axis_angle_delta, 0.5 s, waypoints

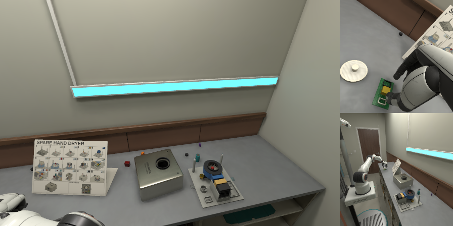R 508 751 67, 3 17 -99, 99 14 5, 23, tips 21 36 177, 22 97 178, 9 62 105, -14 57 94, -30 55 85. Base. Camera 30 139 776, 86 -21 -47, -24 -97 0

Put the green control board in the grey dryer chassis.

position: 0.0 0.0 -0.9; rotation: 0.86 -0.35 -0.38 0.4; gripper: 2.3; thumb: 0.0 0.0 -0.1; index: -0.1 0.0 0.0; middle: 0.0 0.0 0.0; ring: 0.0 0.0 0.0; little: 0.0 0.0 0.0
base: 0.0 0.0 0.0
